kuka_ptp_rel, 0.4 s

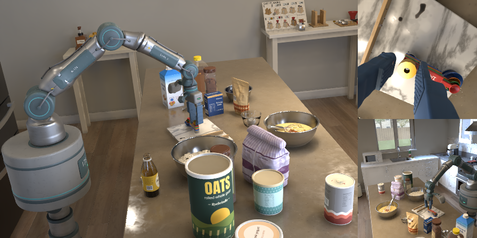R joints -12 49 78 0 51 -19, 679 136 71, 2 0 -100, -51 86 0, 34. Torso joints 272. Base. Camera 620 -1702 853, -1 92 -39, 99 -3 -10

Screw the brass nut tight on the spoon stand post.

PTP_REL {A1 0.76, A2 -0.94, A3 2.04, A4 0.05, A5 -0.91, A6 -49.77}
